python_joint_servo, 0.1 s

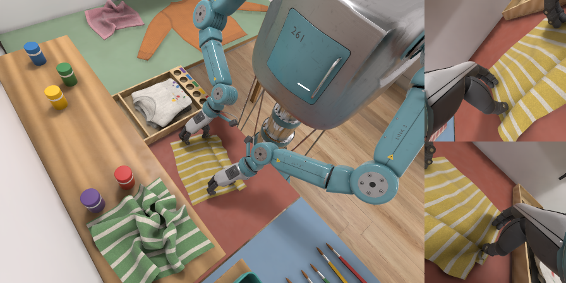R joints 26 29 -78 95 -6 -72 94, 355 -134 17, -4 1 -100, 97 -24 -5, 51, tips 15 14 124, 21 80 125, 4 80 125. L joints 40 25 -93 87 -2 -54 83, 394 73 18, 2 0 -100, -97 24 -2, 51, tips 15 -14 124, 21 -80 125, 4 -80 125. Torso joints 432. Base. Camera 701 261 866, -39 -35 -85, -79 61 11
right.servo_j([0.456, 0.509, -1.367, 1.659, -0.106, -1.265, 1.641])
right.gripper.move(0.051)
right.move_thumb(0.015, 0.014, 0.124)
right.move_index(0.021, 0.080, 0.125)
right.move_middle(0.004, 0.080, 0.125)
left.servo_j([0.705, 0.442, -1.628, 1.520, -0.028, -0.937, 1.444])
left.gripper.move(0.051)
left.move_thumb(0.015, -0.014, 0.124)
left.move_index(0.021, -0.080, 0.125)
left.move_middle(0.004, -0.080, 0.125)
torso.move(0.432)
base.move(0.000, 0.000, 0.000)

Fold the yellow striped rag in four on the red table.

right.servo_j([0.454, 0.507, -1.367, 1.651, -0.108, -1.259, 1.643])
right.move_index(0.022, 0.080, 0.125)
left.servo_j([0.702, 0.438, -1.627, 1.510, -0.032, -0.932, 1.446])
left.gripper.move(0.050)
left.move_index(0.022, -0.080, 0.125)
